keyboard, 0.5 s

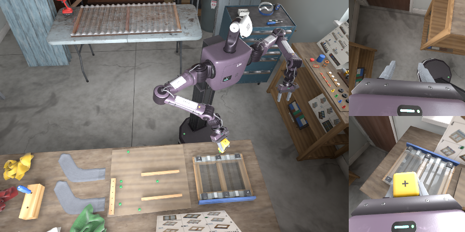R 337 1179 591, 41 75 -52, -78 0 -62, 42. L 844 1199 1005, 6 93 -37, -99 1 -13, 62. Base. Camera 1404, 1 82 58, 100 -2 0

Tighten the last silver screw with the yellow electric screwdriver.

R> a35 r24 s3 e1 x10
